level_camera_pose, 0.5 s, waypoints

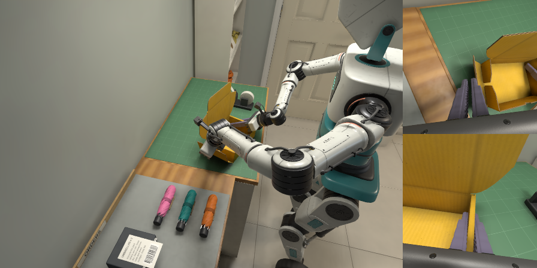R 178 828 1026, -69 55 47, 57 0 82, 10. L 35 734 736, -12 86 50, 52 -38 77, 8. Base. Camera 851, 1 66 75, 100 -1 0
R545707506431555547557500582010 L509684434488586550552462577008 B500500500

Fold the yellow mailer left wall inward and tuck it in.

R545711506429549550557500582008 L509683436489585551551461577009
